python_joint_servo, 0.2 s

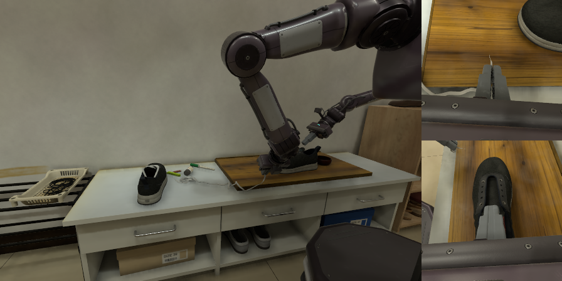R joints 66 39 -98 87 -30 19 -134, 486 2 557, 0 77 -64, 100 0 0, 0. L joints 45 73 -119 115 33 -35 -106, 372 280 471, 68 -7 -73, -8 -100 2, 3. Torso joints 470. Base. Camera -331 704 808, 94 -25 -25, -25 -97 2
right.servo_j([1.156, 0.677, -1.707, 1.514, -0.527, 0.331, -2.335])
right.gripper.move(0.000)
left.servo_j([0.778, 1.270, -2.076, 2.004, 0.582, -0.603, -1.851])
left.gripper.move(0.003)
torso.move(0.470)
base.move(0.000, 0.000, 0.000)

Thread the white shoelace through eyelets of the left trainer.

left.servo_j([0.907, 1.371, -1.982, 2.111, 0.164, -0.572, -1.626])
left.gripper.move(0.005)
